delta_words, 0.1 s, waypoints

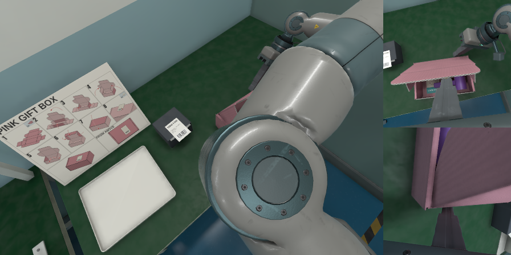R 185 616 512, -45 84 -30, -70 -54 -47, 0. L 231 364 357, -24 90 35, 83 0 56, 0. Base. Camera 1441, -10 87 48, 99 12 0

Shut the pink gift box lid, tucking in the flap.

R right 2 near 3 tipaway 0 L left 11 down 16 away 15 tipnear 3 cw 1 tipright 3 B500500500
